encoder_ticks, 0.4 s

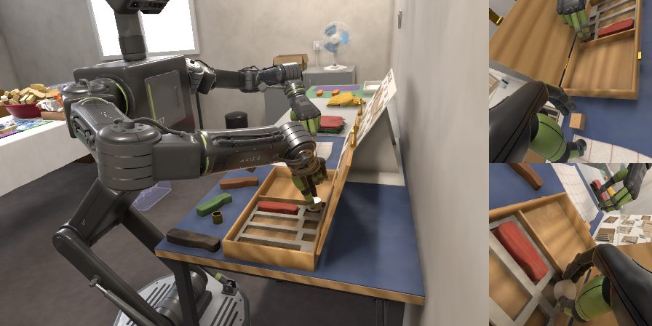R joints 84 40 -94 89 117 -49 -72, 505 -73 54, 23 13 -96, -23 97 7, 25, tips 15 26 124, 23 64 125, 6 69 125, -10 43 56, -22 42 51. L joints 56 67 -53 120 82 -64 -3, 428 218 101, 2 1 -100, -64 77 0, 45, tips 15 -17 124, 24 -77 125, 6 -77 125, -10 -40 66, -21 -39 60. Torso joints 334. Base. Camera 634 -781 446, -35 86 -37, 93 35 -9
3002,2500,974,3066,3384,1494,1230,25,15,26,124,23,64,125,6,69,125,-10,43,56,-22,42,51,2686,2813,1448,3415,2983,1323,2015,45,15,-17,124,24,-77,125,6,-77,125,-10,-40,66,-21,-39,60,334,0,0,2048

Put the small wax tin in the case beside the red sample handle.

3002,2506,974,3073,3382,1495,1230,10,15,38,121,22,60,124,6,62,123,-10,43,56,-21,41,51,2686,2812,1447,3417,2981,1322,2017,45,15,-16,124,23,-77,125,6,-77,125,-10,-40,66,-21,-39,60,334,0,0,2048
